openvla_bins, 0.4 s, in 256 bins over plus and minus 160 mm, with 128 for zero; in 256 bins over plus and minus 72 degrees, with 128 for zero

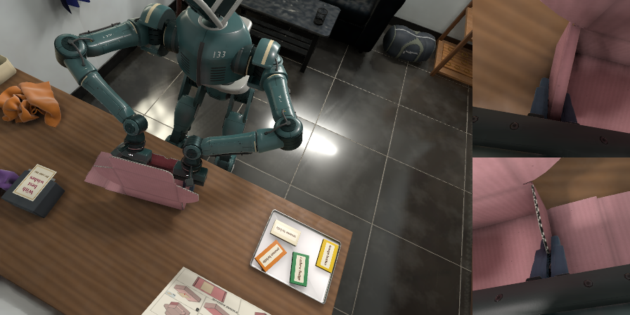R -378 72 1004, -22 86 47, -96 -27 4, 3. L -177 129 1005, -20 77 61, -97 -26 2, 10. Base. Camera 974, 11 -48 -87

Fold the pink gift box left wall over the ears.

128 126 125 130 128 128 43 128 128 129 127 128 128 18 128 128 128
